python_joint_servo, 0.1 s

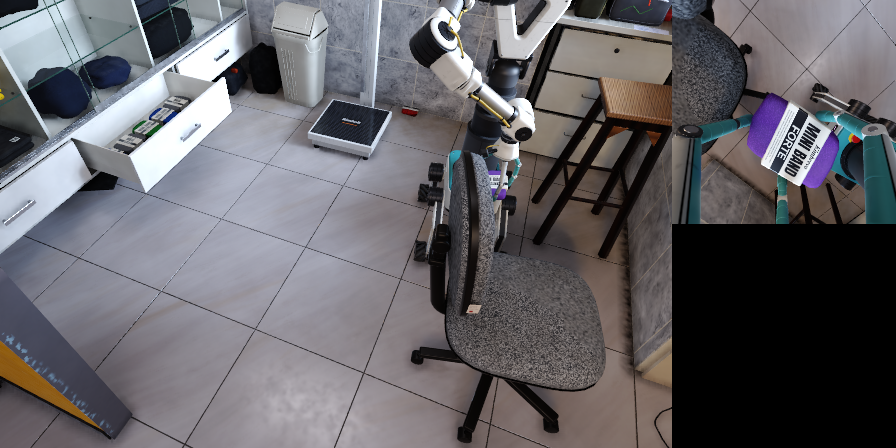R joints 92 18 -127 104 -104 54 92, 376 -12 639, 0 1 -100, -100 0 0, 106, tips 0 -56 199, 55 29 200, -54 28 199. Torso joints 295. Base. Camera 1562 -357 1650, -67 -12 -73, -17 99 0
arm.servo_j([1.599, 0.308, -2.214, 1.816, -1.823, 0.948, 1.606])
arm.gripper.move(0.106)
arm.move_thumb(0.000, -0.056, 0.199)
arm.move_index(0.055, 0.029, 0.200)
arm.move_middle(-0.054, 0.028, 0.199)
torso.move(0.295)
base.move(0.000, 0.000, 0.000)

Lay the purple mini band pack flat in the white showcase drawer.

arm.servo_j([1.598, 0.296, -2.212, 1.810, -1.823, 0.957, 1.613])
arm.gripper.move(0.091)
arm.move_thumb(0.001, -0.046, 0.199)
arm.move_index(0.043, 0.019, 0.199)
arm.move_middle(-0.046, 0.022, 0.199)
base.move(-0.024, -0.016, 0.001)
